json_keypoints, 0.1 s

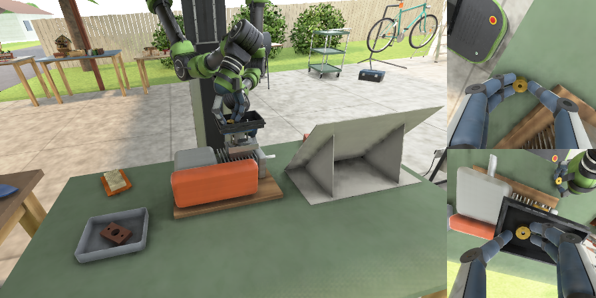R 583 -21 250, 0 0 -100, -45 90 0, 28, tips 0 -24 146, 12 22 146, -12 22 146. L 432 80 20, 0 0 -100, 86 52 0, 18, tips 0 18 145, 12 -17 146, -12 -17 147. Base. Camera 1223 -143 532, -85 13 -52, 18 98 -6
{"right": {"points": [582.8, -20.9, 369.9, 593.5, -42.1, 249.8, 572.0, 1.1, 249.9], "thumb": [0.0, -23.7, 145.6], "index": [11.5, 21.8, 146.3], "middle": [-11.5, 21.6, 146.2]}, "left": {"points": [431.7, 80.7, 140.0, 447.8, 90.2, 20.0, 415.5, 70.6, 20.0], "thumb": [0.0, 17.7, 145.4], "index": [11.5, -17.4, 146.5], "middle": [-11.5, -17.0, 146.5]}, "base": [0.0, 0.0, 0.000]}

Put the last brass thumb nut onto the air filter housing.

{"right": {"points": [582.8, -21.1, 379.7, 595.4, -41.5, 259.6, 569.8, -0.1, 259.8], "thumb": [0.0, -23.5, 145.5], "index": [11.5, 22.1, 146.6], "middle": [-11.5, 21.5, 146.1]}, "left": {"points": [431.4, 80.9, 140.0, 440.3, 86.0, 20.0, 422.5, 75.1, 20.0], "thumb": [0.0, 4.1, 140.4], "index": [11.5, -8.8, 143.5], "middle": [-11.5, -8.5, 143.5]}}
